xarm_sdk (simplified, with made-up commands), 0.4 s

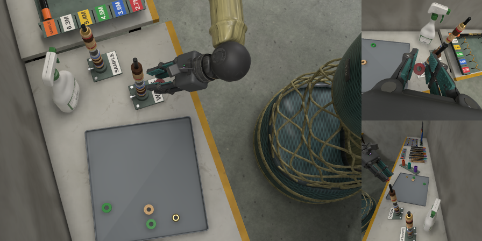R 702 88 299, 71 1 -71, 0 -100 -1, 28. Camera 642 452 1371, -1 -24 -97, -100 -8 2
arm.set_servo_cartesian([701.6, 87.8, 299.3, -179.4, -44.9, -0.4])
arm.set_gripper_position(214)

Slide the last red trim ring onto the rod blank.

arm.set_servo_cartesian([752.8, 48.8, 350.4, -179.4, -45.1, -0.4])
arm.set_gripper_position(0)
